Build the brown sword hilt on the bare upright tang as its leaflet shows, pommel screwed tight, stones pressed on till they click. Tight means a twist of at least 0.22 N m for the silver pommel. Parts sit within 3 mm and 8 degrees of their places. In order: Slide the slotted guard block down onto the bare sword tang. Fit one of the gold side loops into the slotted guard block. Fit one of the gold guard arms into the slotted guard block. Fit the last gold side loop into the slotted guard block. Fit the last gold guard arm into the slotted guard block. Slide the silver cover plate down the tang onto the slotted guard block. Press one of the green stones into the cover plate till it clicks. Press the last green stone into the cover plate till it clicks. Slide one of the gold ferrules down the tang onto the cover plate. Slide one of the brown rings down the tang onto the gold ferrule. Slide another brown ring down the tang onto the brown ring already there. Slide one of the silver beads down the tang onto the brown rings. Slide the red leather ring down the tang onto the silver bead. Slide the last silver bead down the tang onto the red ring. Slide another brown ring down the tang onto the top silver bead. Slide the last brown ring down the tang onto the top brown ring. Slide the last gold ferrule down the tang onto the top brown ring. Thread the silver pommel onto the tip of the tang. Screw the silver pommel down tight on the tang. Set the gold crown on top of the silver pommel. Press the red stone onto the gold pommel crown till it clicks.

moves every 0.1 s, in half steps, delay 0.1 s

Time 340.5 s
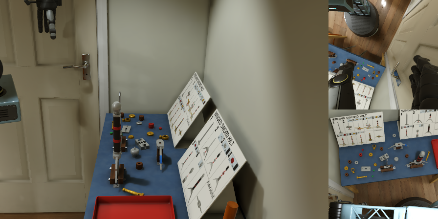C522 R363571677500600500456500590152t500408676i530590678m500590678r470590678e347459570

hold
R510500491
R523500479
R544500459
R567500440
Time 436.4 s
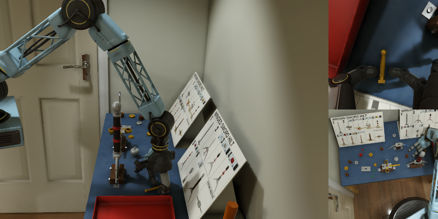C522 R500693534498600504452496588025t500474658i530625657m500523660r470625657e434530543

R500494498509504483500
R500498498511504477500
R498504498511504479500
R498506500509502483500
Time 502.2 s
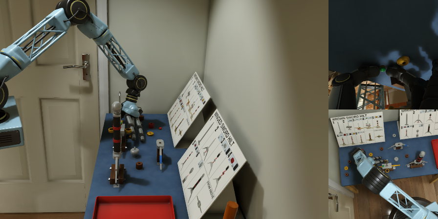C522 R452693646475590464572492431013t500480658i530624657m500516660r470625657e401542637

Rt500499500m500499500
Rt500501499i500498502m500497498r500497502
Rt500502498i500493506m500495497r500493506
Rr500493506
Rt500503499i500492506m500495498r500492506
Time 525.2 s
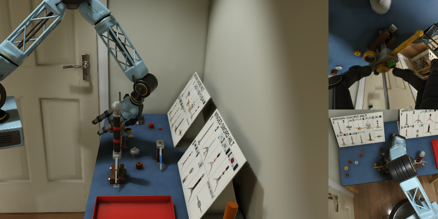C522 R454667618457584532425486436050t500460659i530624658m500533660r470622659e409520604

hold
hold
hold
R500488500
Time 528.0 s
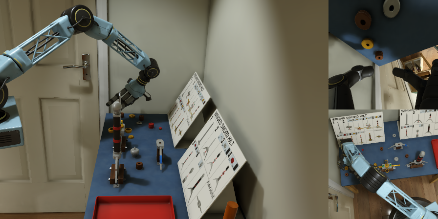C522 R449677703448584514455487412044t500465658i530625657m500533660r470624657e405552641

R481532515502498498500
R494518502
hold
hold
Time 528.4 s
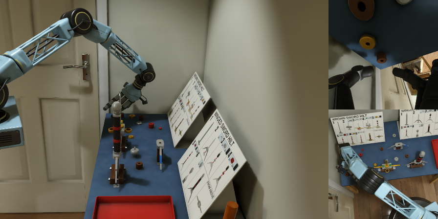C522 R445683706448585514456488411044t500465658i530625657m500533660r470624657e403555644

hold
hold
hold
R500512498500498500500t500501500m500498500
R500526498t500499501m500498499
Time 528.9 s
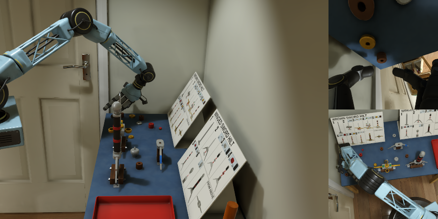C522 R445683706448585514456488411044t500465658i530625657m500533660r470624657e403555644

R500534498t500501500i500496504m500495498r500495504
R502530500t500502500i500500499m500499500r500501500
R502526500502500498500i500500499
R500522500i500502498m500501501
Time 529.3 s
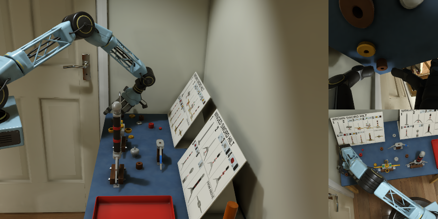C522 R445689705448585513457488411041t500466658i530622659m500530660r470623658e404559645

R500514500
R500510500500500500500
R500506500
hold
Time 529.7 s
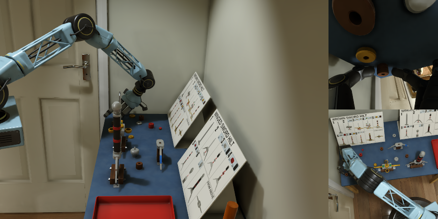C522 R445692706449585514457489410040t500467658i530625657m500531660r470625657e405561646

hold
Rt500504500m500496500
Rt500505500m500495500
Rm500495500
Rt500504500m500495500
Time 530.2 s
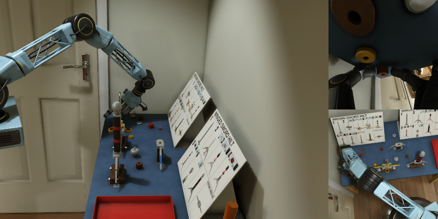C522 R445692706449585514457489410034t500470658i530625657m500527660r470625657e405561646

Rt500503500m500495500
Rt500503500m500495500
Rt500503500m500495500
Rt500499499m500499499
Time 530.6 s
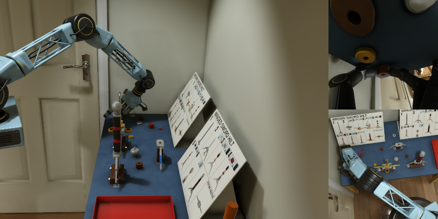C522 R445692706449585514457489410027t500473658i530625657m500523660r470625657e405561646

Rt500501499i500496503m500496498r500496503
Rt500501498i500493506m500496497r500493506
Rt500501499i500493506m500498499r500493506
Rt500502499i500493506m500497499r500493506
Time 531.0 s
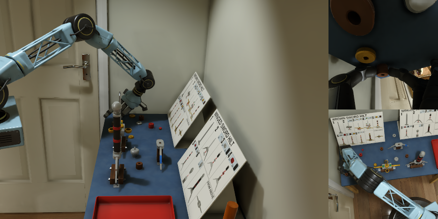C522 R445693705449585514457489410025t500473658i530620660m500521659r470620660e405561646

R500496500i500492506m500498500r500492506
R500490500r500493505
R500484498
R500476496i500496502r500497502
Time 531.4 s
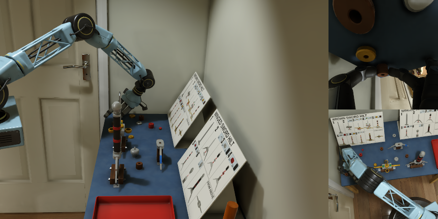C522 R445691706449585514457489410025t500473658i530613666m500521660r470612667e405560646

R499464488
R496450472e485456487
R493436452e479436477
R492416434e476420465
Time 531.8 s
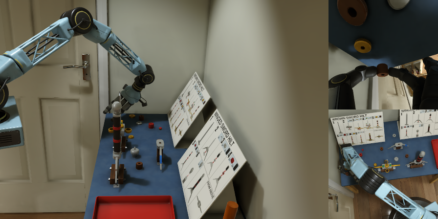C522 R445683702449585514457489410025t500473658i530609668m500521660r470610668e403554644

R493404422m500496499
R497398414t500503499i500498501r500498501
R499398410i500496503m500495498r500495503
R501398408t500504499i500495503r500494504
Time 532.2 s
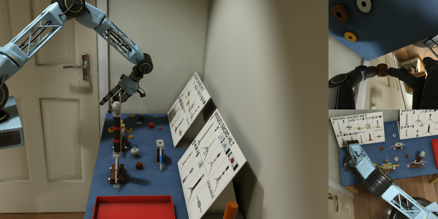C522 R443663685450585515456490411025t500473658i530608668m500521660r470609669e397536634

R504400406i500494504m500494498r500492504
R506404405i500492504r500493504
R510408401t500504499i500493504r500494503
R514410397i500493504r500494503
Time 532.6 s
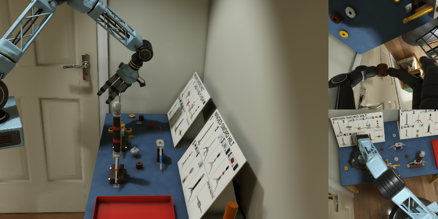C522 R444643666450585515456490411024t500473658i530601673m500521660r470601673e392519621

R518416393
R522424391
R525436386
R527446384e497474454
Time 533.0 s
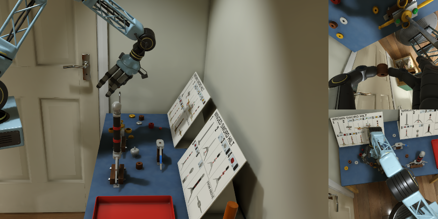C522 R448626644449585515456489411024t500473658i530596676m500521660r470596676e388507607

R528464392
R524480406
R518494429
R513500451
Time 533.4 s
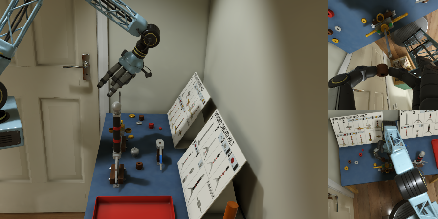C522 R452620622449585514457489411024t500473658i530596676m500521660r470596676e388503598

R506502474m500495498
R503500488t500503499i500503498m500497499r500503498
Rt500502499i500508496r500508496
R500500500i500510494r500510495
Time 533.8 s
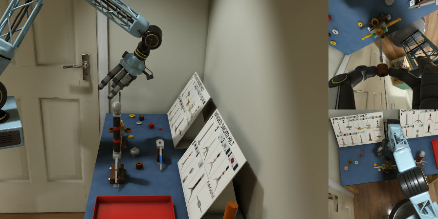C522 R454620617449585514457488411024t500473658i530597675m500521660r470597675e389503596

Ri500510495r500510495
R498504500i500507496r500507496
R498508502502500498500
R500512502504500498500
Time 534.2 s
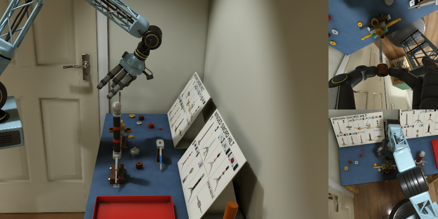C522 R454620617449585514457488410024t500473658i530608670m500521660r470607670e389503596

R500512500i500502499r500502499
R500512500
R500510500
R500510500
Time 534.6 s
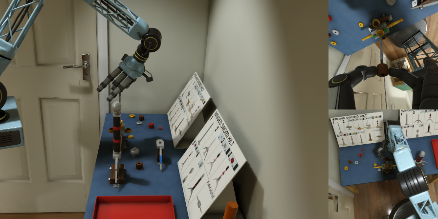C522 R453623618449585515457490410024t500473658i530610668m500521660r470610668e390503596

R500512500
R500516500
R500522500
R500530498
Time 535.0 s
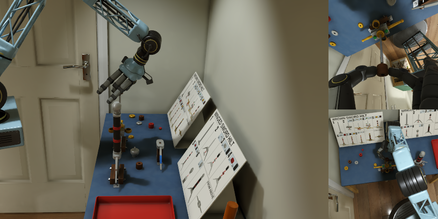C522 R454625618449585515457490410024t500473658i530610668m500521660r470610668e391504597

R500540500i500501499
R500552500
R500564500
R500570500
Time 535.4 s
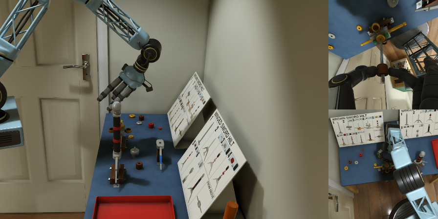C522 R453635618449585515457490410024t500473658i530611668m500521660r470610668e395507599

R500572500i500499500
R500570500t500503499i500498501m500496498r500499501
R500570498i500496503m500495498r500497501
R500566498i500494504r500497502
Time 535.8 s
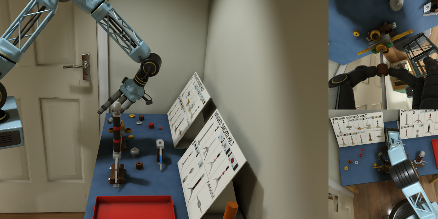C522 R454650618449585515457490410024t500473658i530610668m500521660r470610668e401513603

R500558500t500504499i500492505m500494498r500496502
R500544500t500504498r500492504
R500532500i500494503r500493504
R500522500i500495502m500495498r500493504
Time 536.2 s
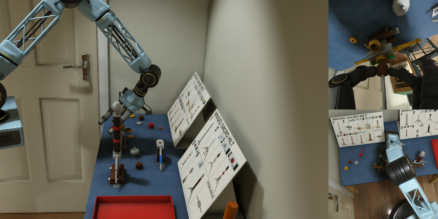C522 R454662617449585515457490410024t500474658i530602673m500521660r470603672e407519606

R500514500t500502499i500498500m500497499r500498501
Ri500504498r500503498
R500502500i500508496r500507496
Ri500509496r500508495
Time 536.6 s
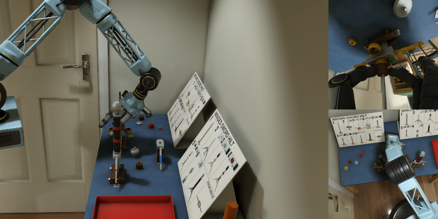C522 R454664617449585515457490410024t500473658i530601673m500521660r470601673e408521607

hold
Ri500504497r500504497
Rt500501500i500499500m500498500r500501500
Rt500501500i500497501m500499500r500498502
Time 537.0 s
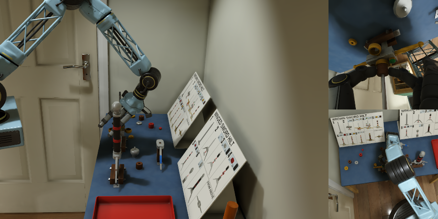C522 R454664617449585515457490410024t500473658i530608669m500521660r470608669e408521607

Rt500499500m500501500
Ri500499501
Rt500498500m500501500
Rt500498500m500501500
Rt500494500i500501500m500506499r500501499
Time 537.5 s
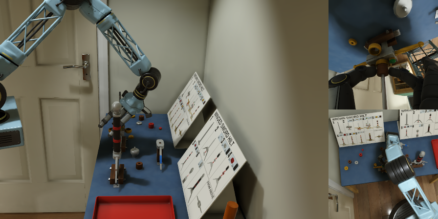C522 R454664618449585515457490410027t500472658i530607670m500523660r470606671e408521607

Rt500493500i500509494m500508500r500509493
Rt500495500i500513491r500514490
Rt500499500i500512491m500504500r500514490
Ri500510492
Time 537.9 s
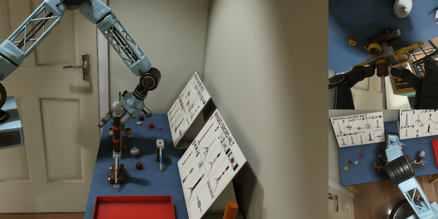C522 R454664618449585515457490410039t500467658i530613666m500529660r470612666e408521607

Ri500506494r500506495
Ri500504496r500504496
Ri500503498r500504497
hold
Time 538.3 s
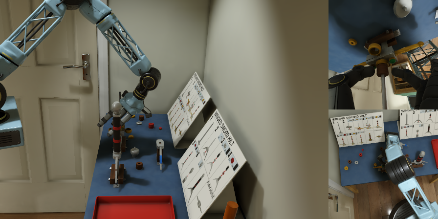C522 R454664618449585515457490410040t500467658i530622658m500531660r470622659e408521607

hold
R506490498
R512478495
R522464495
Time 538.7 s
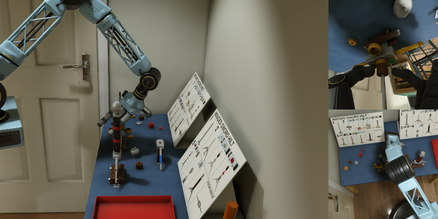C522 R454664618449585515457490410040t500467658i530625657m500531660r470625657e408521607

R532458496
R546462503
R559476517500502500500
R575498542e535544522
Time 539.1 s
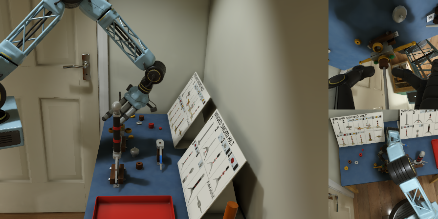C522 R460656617450585515457490410040t500467658i530625657m500531660r470625657e408520605

R582514565500504500500
R579530589500506502500
R568536606500506502500
R551540619500508500500
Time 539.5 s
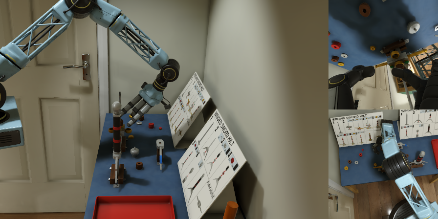C522 R477657629449585516455489412040t500467658i530625657m500531660r470625657e417531610

R534540628502508498500
R514536631502510498500
R502534634502510500500
R486532635502510500500
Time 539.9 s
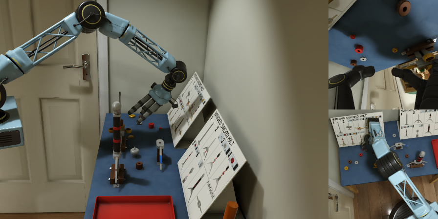C522 R485664651450585517451488413040t500467658i530625657m500531660r470625657e422547620

R476534632502510500500
R465536626502510498500e477540551
R459540617500510498500e475538552
R460542599502510500500e476532541
